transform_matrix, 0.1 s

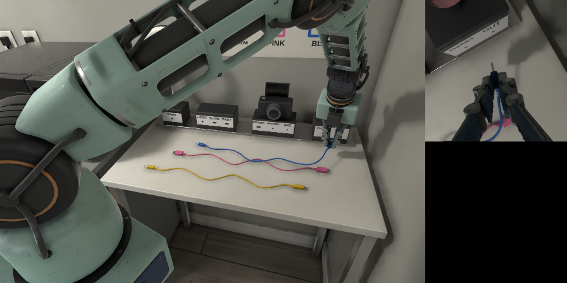R 691 -208 68, 34 2 -94, 5 -100 -1, 10. Camera -31 -290 539, 66 49 -57, 55 -83 -6
matrix: 0.941 0.053 0.335 0.691 0.048 -0.999 0.024 -0.208 0.336 -0.006 -0.942 0.068; gripper: 0.010

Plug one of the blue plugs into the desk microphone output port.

matrix: 0.914 0.232 0.334 0.714 0.216 -0.973 0.086 -0.229 0.344 -0.006 -0.939 0.065; gripper: 0.000
